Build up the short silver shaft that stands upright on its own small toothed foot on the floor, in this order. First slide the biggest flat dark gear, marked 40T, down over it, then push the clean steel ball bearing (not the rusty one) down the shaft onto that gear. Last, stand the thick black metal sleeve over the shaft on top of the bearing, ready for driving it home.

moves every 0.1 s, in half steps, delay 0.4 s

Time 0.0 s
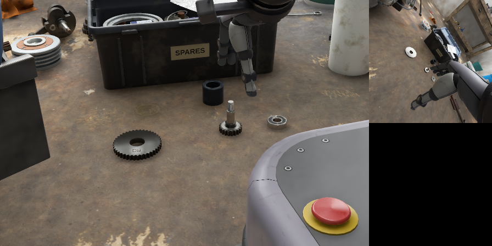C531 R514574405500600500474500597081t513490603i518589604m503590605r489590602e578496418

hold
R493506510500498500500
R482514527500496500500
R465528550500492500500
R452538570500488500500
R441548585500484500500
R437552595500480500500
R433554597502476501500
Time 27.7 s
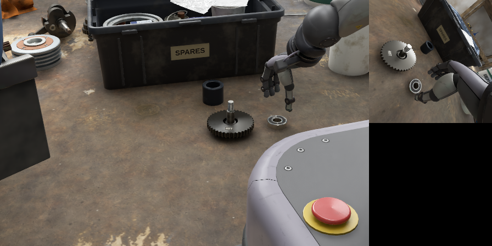C531 R541624478500600500455500589054t513505605i518572606m503572605r490574602e607538427

hold
hold
hold
R500518500
R500538500
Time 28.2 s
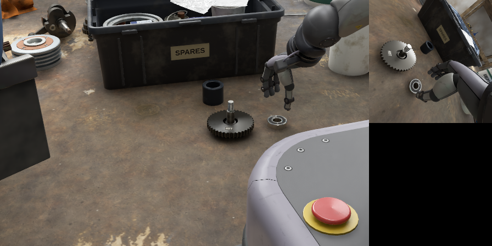C531 R541624478500600500455500589053t513507605i518572606m503573605r490574602e607538427

R500554500
R500556500
R500546500502500501500e496542500
R500534500e498532499
R500518500
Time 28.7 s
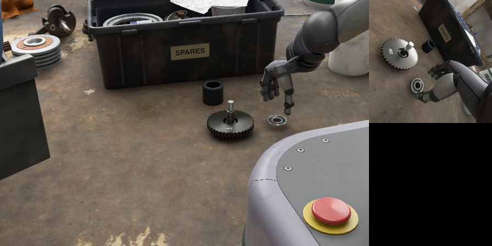C531 R541630478500600500455500589054t513506605i518572606m503573605r490574602e606541428

hold
hold
hold
Rt500504500i500497500m500496500r500496500
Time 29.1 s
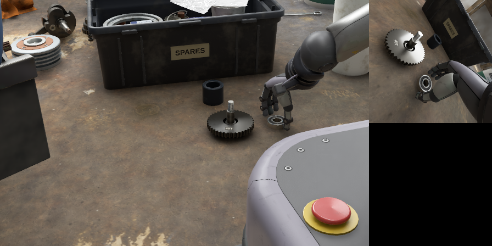C531 R541635478500600500455500589054t513506605i518572606m503573605r490574602e605547428

Rt500511500i500489500m500488500r500488500
Rt500511500m500488500r500488500
Rt500511500i500489500m500489500r500489500
Rt500509498i500496499m500498499r500495500
Rt502524494i500488497m500495498
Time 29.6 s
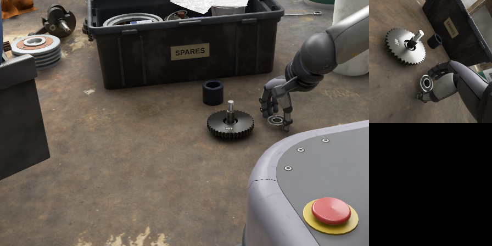C531 R541636478500600500455500589047t513510605i518569606m504569605r490569602e605547428

Rt504537485i499480493m500491496
Rt504537484i499478493m500489496
Rt504538483i499474491m501485495r500498500
Rt503530488i499477493m501486496r500496500
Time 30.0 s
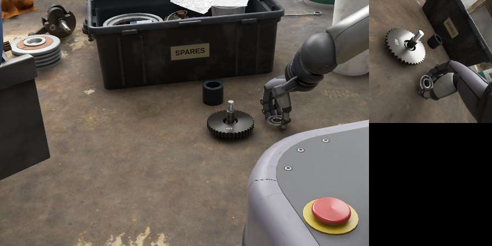C531 R541636478500600500455500589034t513517604i518563606m503563605r490559602e605547428

Rt502525492i499480495m501487497
Rt502526491
Rm501488497
Rt502525492i499482496m501489497
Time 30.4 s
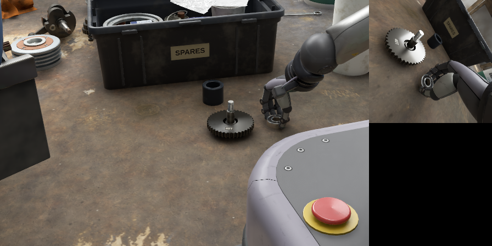C531 R541636478500600500455500589032t513519604i518563605m503563605r490557602e605547428

Rt502523493i499483496m501490497
R500488500t501522494i499484496
R498470499t501521494i499485496m501491497
R494444499t501520494
R484422497t501522494
R464408493t502527491i499483495m501490497
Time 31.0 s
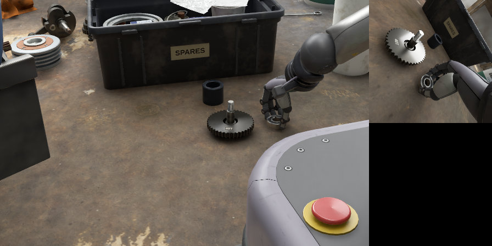C531 R541636478500600500455500589032t513518604i518562606m502563605r490555602e605547428

R438406488t503530489i498481495m501489497
R416418483t503534486i498479493m501488496e453466497
R405440482t504538484i498477493m501486496
R411464483t504539483i499475492m502485495
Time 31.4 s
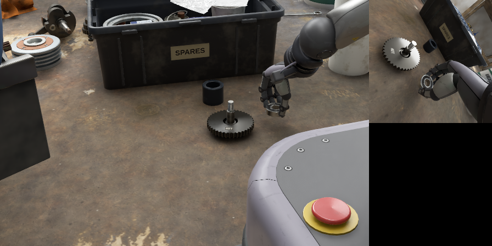C531 R539625478500600500455500589032t512517604i518562605m503562605r490555602e606539428

R423482486
R446492489t504537484i500476492m502486495
Rt503533487i500479494m501487496
Rt503530489i499481495m501488496
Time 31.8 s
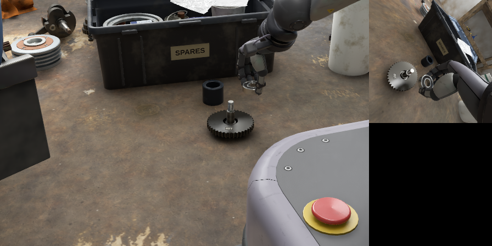C531 R524613475500600500455500589032t513518604i517562605m502562605r490555602e596535427

Rt502527491i498483496m501489497
R500498500t502525492m501490497
Rt502524493i499484496
Rt502523493
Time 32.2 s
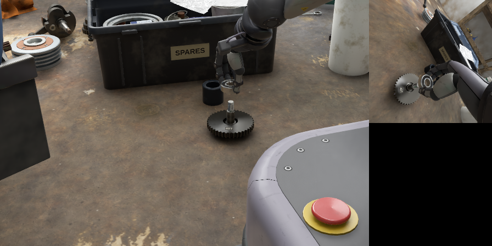C531 R517613474500600500455500589032t513518604i518562605m503562605r490555602e591536426

hold
Rt502527491i499482495m501489496
Rt503534486i499477493m501487495
Rt504538484i499475492m501485495
Rt504538483
R500500500
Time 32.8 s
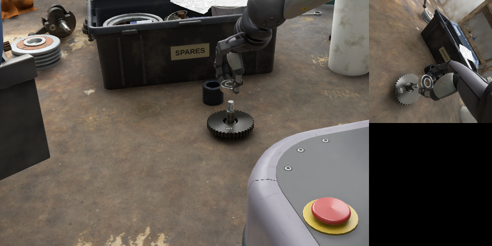C531 R517613474500600500455500589032t513518604i518562605m503562605r490555602e591536426

R500514500t504537484i499476492
R500530500503500499500t503534487i499478493m502487496
R501546498t502530489i499480494m502488496
R501552498t502526491i498483495m501490497
R500550500t501523493i498485496m501491497
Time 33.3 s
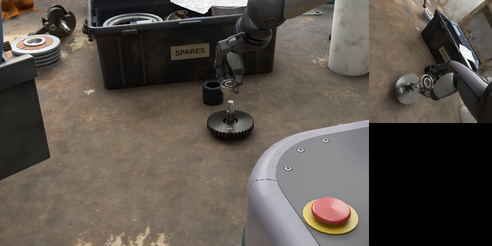C531 R517613474500600500455500589031t513518604i518562605m503562605r490555602e591536426

R500544500t501520494i498486496
R500526500t501518495i499487497
R500512500t501519495m501491498
R500502500t502526492i499484496m501490497
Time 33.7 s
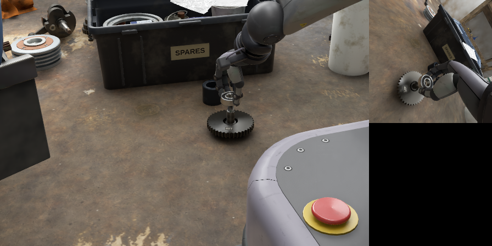C531 R517623474500600501455499589032t512518604i518562605m503563605r490555602e589541426

Rt503528491i499482496m501489497
Rt503529491
hold
R500504500i499482495
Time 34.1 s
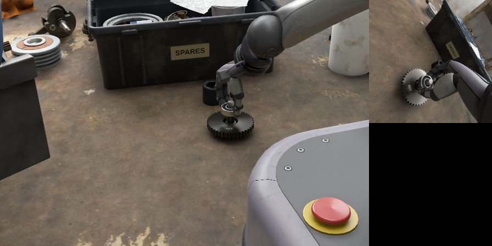C531 R517625474500600501455499589033t512517604i518562605m503562605r490555602e588543426

R500512500
R500522500
R500526500
R500522500
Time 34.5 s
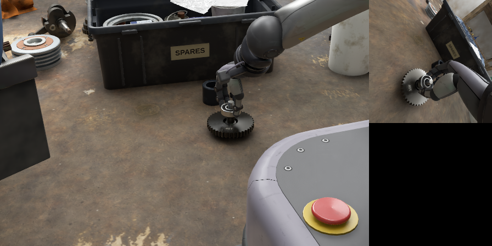C531 R517625474500600501455499589032t512518604i518562606m503562605r490555602e588543426

R500514500t503530489i499481494m501488496
Rt504534487i499478493m501487496
Rt504537484i499476492m501486495
Rt505539483m501485495
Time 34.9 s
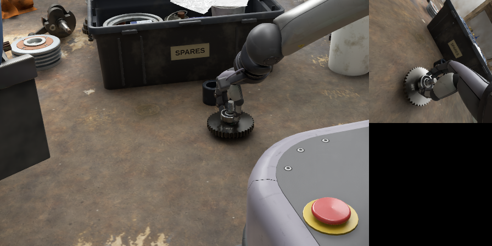C531 R517630474500600501455499589032t512518604i518562606m503562605r490555602e586546426

hold
Rt504530489i497481494m500489496
R500496500t501511498i498494499m500496499
R500494500t500499500i500501500m500501500r500501500
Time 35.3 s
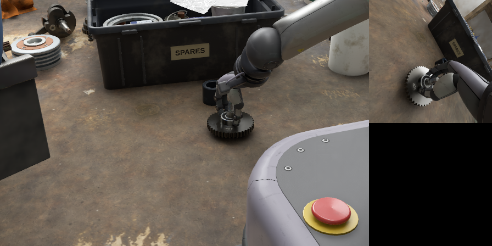C531 R517630474500600501455499589031t512518604i520561605m504562605r490555602e586547426

Rt500498500i501502500m501502500r500503500
R500494500t500497500i501503500m501503500r500504500
Rt500497500i500504500m500504500r500505500
Rt500487500i499511500m500512500r500515500
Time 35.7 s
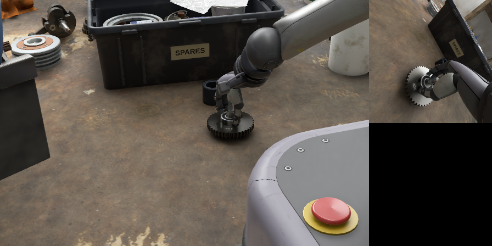C531 R517630474500600501455499589035t512516605i519563606m503564605r490556602e586547426

Rt500487500i499512500m500512500r500517500
Ri499509500m500508500r500515500
Rt500496500
Ri499501500
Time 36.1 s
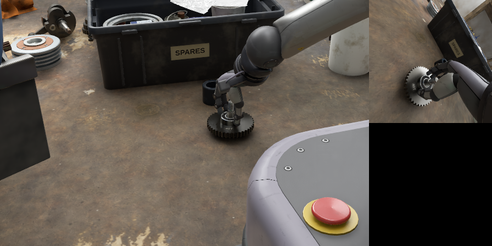C531 R517630474500600501455499589050t512509605i519571606m504572606r490566602e586546426

R500486500
R500464500
R500434504502500501500
R501410512505502502500
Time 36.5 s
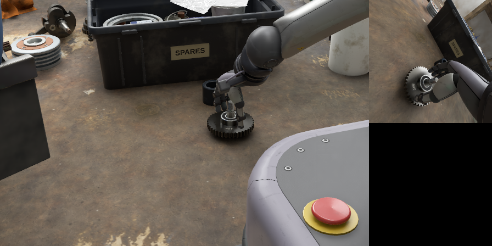C531 R517630474500600501455499589063t512502605i518577606m504577605r490577602e586546426

R502406536509502504500e523456502
R505422568510504507500
R507460593510504507500
R506498601510504507500
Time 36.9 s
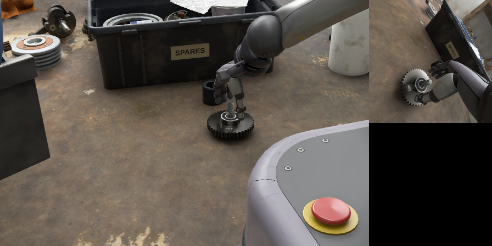C531 R517619475499600503455497589063t512502605i518577606m504577605r490577602e588540426

R503530582509502504500
R503546554507502503500
R501542527
R502528510
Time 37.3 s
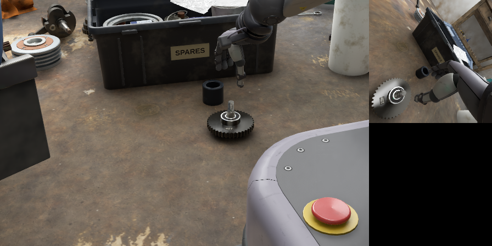C531 R518613490496600509457491590063t512502605i518577606m504577605r490577602e588540426

R500510504
hold
hold
hold
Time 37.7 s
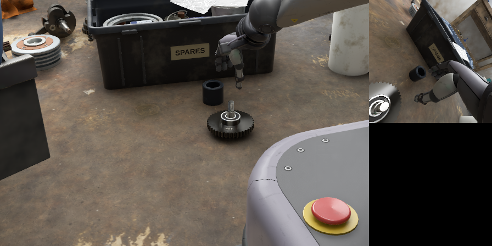C531 R518619495495599511458488590063t512502605i518577606m504577605r490577602e584549425

Rt501500500
Rt514507501i500507498m500503500
Rt538528495i502518495m500512500r499508499
Rt547550481i504535484m500533494r498524495
Rt533565466i504536478m500541487r497532489
Rt501563461i503524482m500537482r496534482
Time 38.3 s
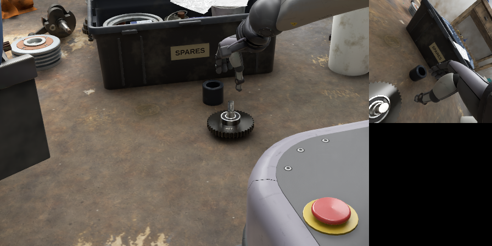C531 R518619495495599511458488590063t513502605i518577606m504577605r490577602e584549425

Rt487542472
Ri501502498m500507494r499508494
Rt492505499i501497504m500494505r500499501
Rt495495507i501490509m500454518r501475515
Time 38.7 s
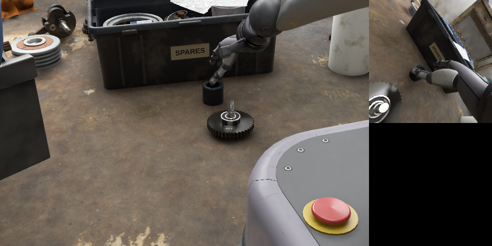C531 R518619495495599511458488590039t564566576i522616586m504618595r487609593e584549425

Rt491488513i501479515m501417498r504432508
Rt484483513i502481513m501419463r506417474
Rt482485509i501485509m499452449r505439453
Rt487493503i501492504m500487463r502477455
